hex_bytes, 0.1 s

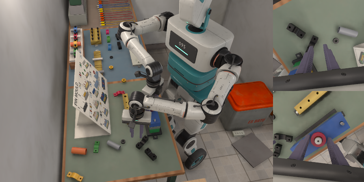R 79 993 827, 0 100 0, 58 0 81, 55. L 1 1024 668, 0 100 0, -100 0 10, 31. Base. Camera 1110, 0 73 69, 100 0 0

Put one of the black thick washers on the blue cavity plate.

84B82979C80080080092780286784D8017FE85FC29800800800
